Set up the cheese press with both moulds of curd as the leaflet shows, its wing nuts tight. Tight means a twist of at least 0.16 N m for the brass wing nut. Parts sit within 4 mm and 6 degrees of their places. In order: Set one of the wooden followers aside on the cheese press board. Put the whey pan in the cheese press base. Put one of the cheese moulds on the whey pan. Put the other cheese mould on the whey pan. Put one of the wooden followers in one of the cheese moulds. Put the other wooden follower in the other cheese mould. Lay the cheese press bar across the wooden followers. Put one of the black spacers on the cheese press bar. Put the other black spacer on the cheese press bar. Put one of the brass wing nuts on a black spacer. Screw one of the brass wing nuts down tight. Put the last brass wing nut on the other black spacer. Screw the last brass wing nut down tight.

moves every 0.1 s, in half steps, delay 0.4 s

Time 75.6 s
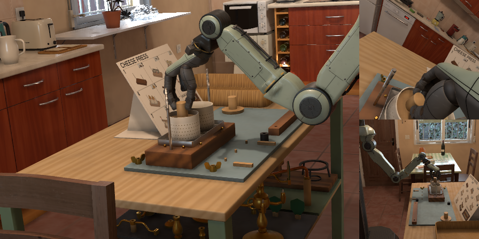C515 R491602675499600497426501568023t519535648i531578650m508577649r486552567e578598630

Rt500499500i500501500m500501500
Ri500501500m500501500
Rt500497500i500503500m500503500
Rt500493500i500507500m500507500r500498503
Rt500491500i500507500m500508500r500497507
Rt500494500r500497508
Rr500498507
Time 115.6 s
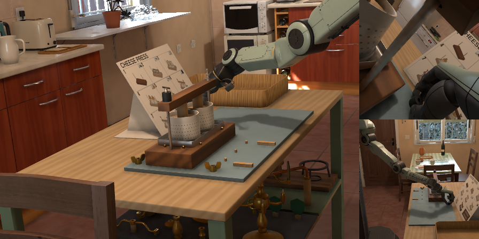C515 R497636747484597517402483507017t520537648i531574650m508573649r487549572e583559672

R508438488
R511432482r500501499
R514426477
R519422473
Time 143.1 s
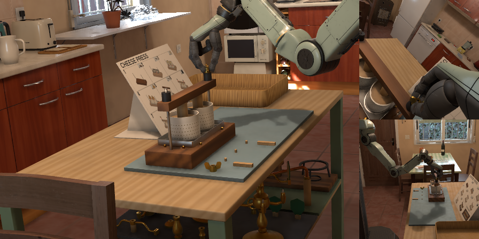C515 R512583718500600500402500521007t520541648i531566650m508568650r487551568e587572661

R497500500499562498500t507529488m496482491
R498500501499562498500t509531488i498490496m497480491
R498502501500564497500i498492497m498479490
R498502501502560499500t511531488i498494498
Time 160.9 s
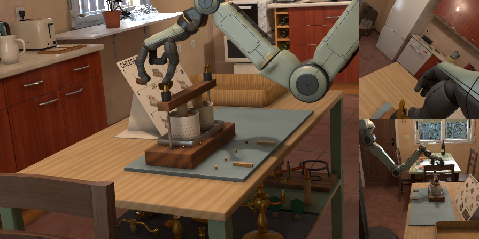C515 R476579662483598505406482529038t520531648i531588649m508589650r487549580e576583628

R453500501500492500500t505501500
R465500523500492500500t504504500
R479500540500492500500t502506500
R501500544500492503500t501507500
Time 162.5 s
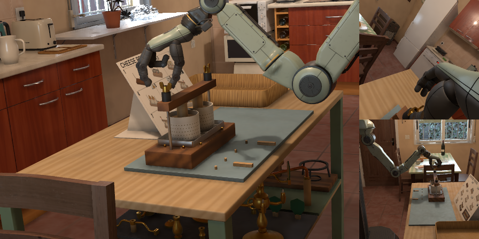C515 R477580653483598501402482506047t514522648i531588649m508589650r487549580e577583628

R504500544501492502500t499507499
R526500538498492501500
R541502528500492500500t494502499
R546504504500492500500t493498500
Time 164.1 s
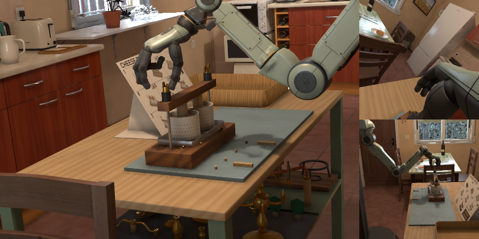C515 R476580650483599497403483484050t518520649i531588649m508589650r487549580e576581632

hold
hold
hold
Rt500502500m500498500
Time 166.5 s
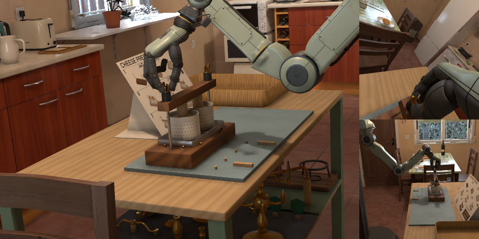C515 R481583656500600500401500483009t520540649i531567650m508568650r487549579e571577635

Rr500501497
Rr500501497
R498500501500506500500
R498500501500528500500i497484494r500501497
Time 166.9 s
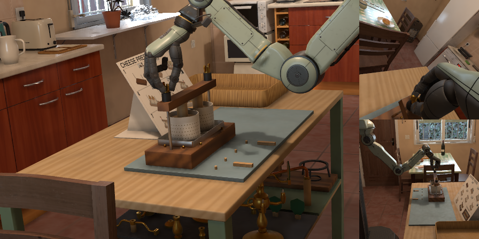C515 R481583656500600500401500483007t520542648i531567650m508568650r487549574e571577635

R498500501500550500500
R498500501500560500500
R498500501500562500500t503530488r500501499
R498500501500564500500
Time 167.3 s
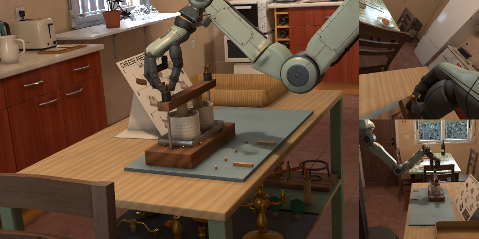C515 R481583656500600500401500485007t520542648i530567650m508568650r487550571e572577634

R498500501502564499500
R498500501502564499500
R498500501500562500500t506531488i498487495m499484492
R498500501500562500500
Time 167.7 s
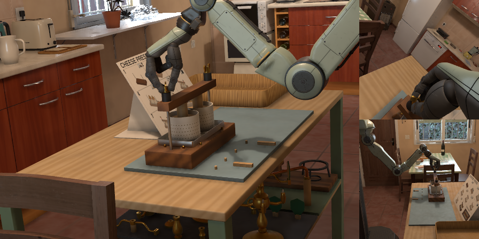C515 R481583656500600500403500526007t519542648i530567650m508568650r487551568e573580628

R498500501502562499500t510531488i498490496m498482491
R497500500502562499500
R497500500502560499500t513532487i497493496m496480490
R499500498500538500500
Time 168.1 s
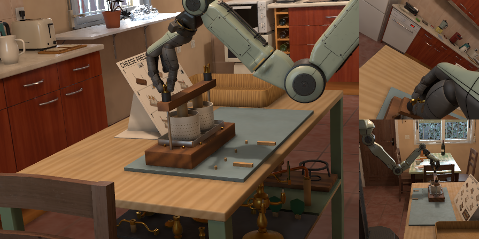C515 R480583655500600499427500568006t515542648i530564649m509571650r487552568e570580621

Rt516532488i499495498m498479490
Rt518532488i500499500m500479490
Rm499476488
Rt513524492m497481491
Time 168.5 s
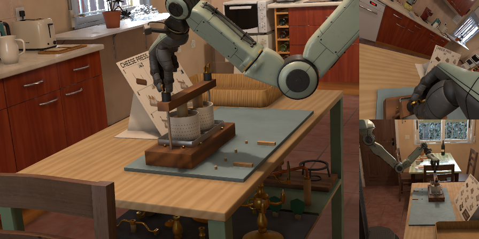C515 R480583656500600500465500594006t512542648i530561648m509573651r487552568e564576616

Rt504508498m498493497
Rt499499500i500499499m499500500
Rt500499500i500500499m499501500
Ri500501500
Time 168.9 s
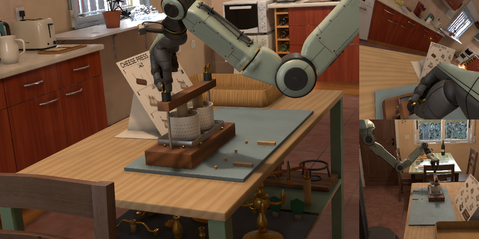C515 R480583655499600500469500595005t512543648i530560648m511574651r487552568e563575616

Rt501500500i500502501m500501500
Rt501497500i500504501m500502500
Rt504494500i501512501m500505499r500499503
Rt507491500i501515501m499508498r500498507
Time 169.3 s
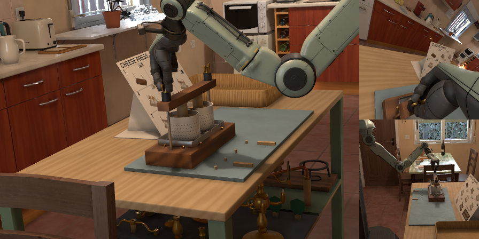C515 R480583655499600500470500595008t510540648i529559647m510575651r487552568e563575616

Rt507491500i501520501m499510498r500497508
Rt504491501i500517502m499509500r500499506
R499500499t502490500i500513501m499508500r500499505
Rt501490500i500510501m500509500
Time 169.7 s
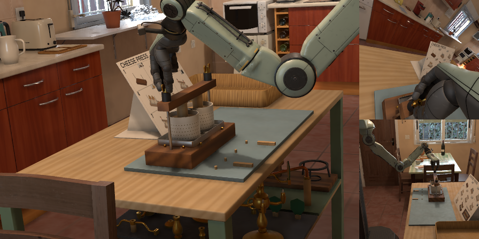C515 R480583655500600500470500595018t513536648i530568648m509579651r487551570e563575616

Rt501491500i500508500m500508500
Ri500506500m500504500r500500501
hold
Rm500499500
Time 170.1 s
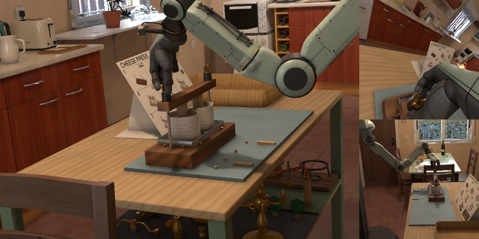C515 R480583655500600500470500595047t518524648i530588650m508591650r487548578e563575616

hold
R501496502
R501478502
R502458499
R507442496501498502500
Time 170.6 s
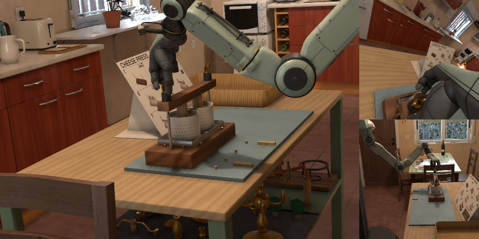C515 R480583655500600500470500595060t519517649i531596650m508596650r487548580e563575616

R515434492503492503500
R529442485505486509500
R545460479506482513500
R554478474506478513500
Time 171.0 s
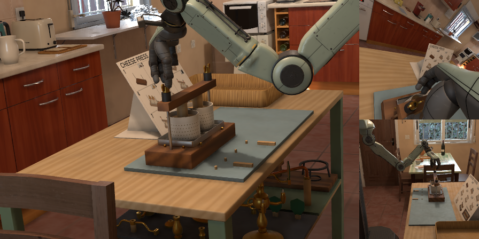C515 R480577655499600500470500595060t519517649i531596650m508596650r487548580e561573616

R554488474506476513500
R544496480504480510500
R531500486502486506500
R515500492503492503500
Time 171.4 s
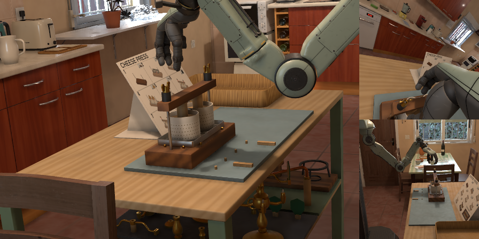C515 R487566652491600504459493591060t519517649i531596650m508596650r487548580e563575615

hold
R500500500
hold
hold
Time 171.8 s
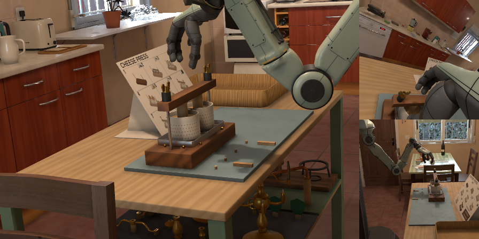C515 R496564648483598505448487584060t519517649i531596650m508596650r487548580e572583614

hold
hold
hold
hold
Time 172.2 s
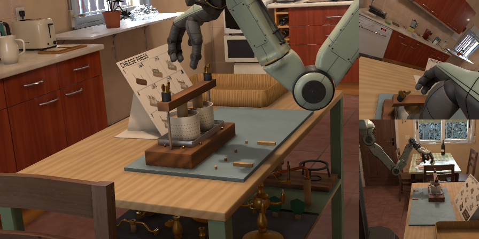C515 R496564648483598506448486584060t519517649i531596650m508596650r487548580e573583614

hold
hold
hold
hold
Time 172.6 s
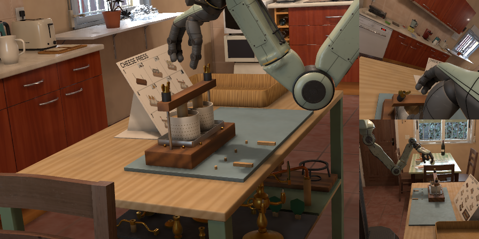C515 R496564648483598506448486584060t519517649i531596650m508596650r487548580e573583614

done
